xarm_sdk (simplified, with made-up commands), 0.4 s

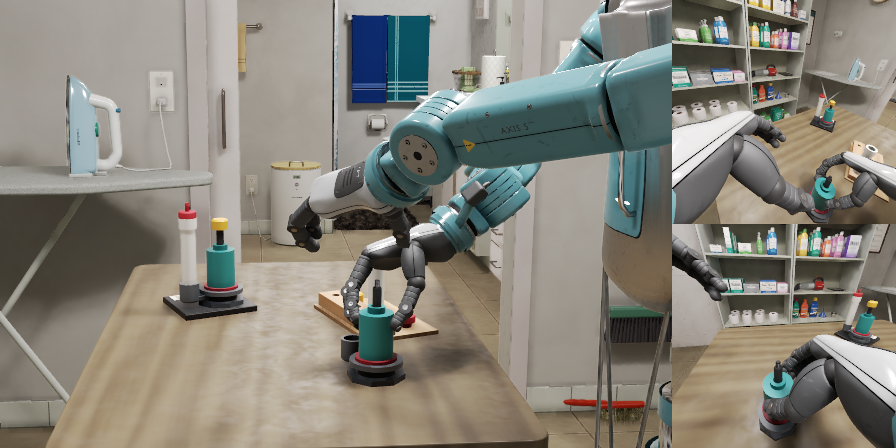R 447 110 792, 22 60 -77, 94 -34 1, 35, tips 15 21 124, 21 70 126, 4 71 125. L 466 207 912, -12 -70 -71, -99 16 1, 83, tips 15 2 124, 21 -96 126, 4 -96 126. Base. Camera 417 1245 1136, 7 -98 -20, -100 -7 0
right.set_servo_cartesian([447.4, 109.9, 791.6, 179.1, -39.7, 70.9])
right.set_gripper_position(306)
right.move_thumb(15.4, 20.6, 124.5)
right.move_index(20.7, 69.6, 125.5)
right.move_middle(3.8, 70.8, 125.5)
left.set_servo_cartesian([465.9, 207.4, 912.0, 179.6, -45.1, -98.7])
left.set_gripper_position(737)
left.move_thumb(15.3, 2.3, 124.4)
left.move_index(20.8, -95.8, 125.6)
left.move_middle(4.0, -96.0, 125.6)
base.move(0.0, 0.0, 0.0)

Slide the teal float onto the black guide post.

right.set_servo_cartesian([444.9, 102.9, 800.3, 179.2, -39.5, 70.7])
right.set_gripper_position(353)
right.move_thumb(15.1, 17.9, 124.7)
right.move_index(20.7, 71.9, 125.6)
right.move_middle(3.7, 74.5, 126.1)
left.set_servo_cartesian([466.1, 207.4, 911.9, 179.6, -45.1, -98.7])
left.set_gripper_position(740)
left.move_thumb(15.5, 2.2, 124.4)
left.move_index(20.8, -96.0, 125.6)
left.move_middle(4.0, -96.2, 125.6)
base.move(0.1, 0.0, 0.0)
